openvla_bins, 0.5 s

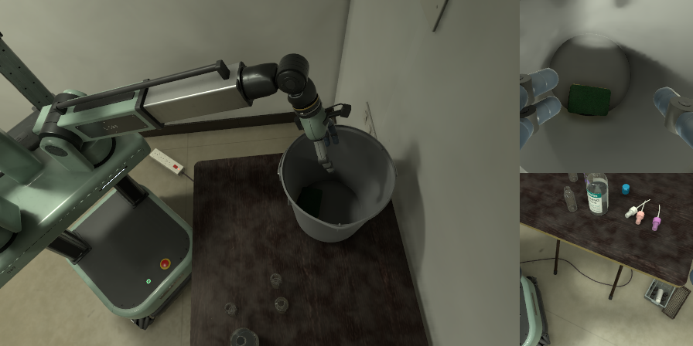R -357 488 608, 72 -6 69, 50 74 -46, 126, tips 0 -75 146, 12 74 147, -12 74 147. L 172 -48 880, 44 61 66, -14 77 -62, 72, tips 0 45 145, 12 -44 147, -12 -43 146. Camera 1066, -8 -46 -89

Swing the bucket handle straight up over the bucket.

128 128 128 128 128 128 255 128 128 128 128 128 128 128 128 128 126 66 141 58 132 105 145 128 128 128 128 128 128 128 128 128
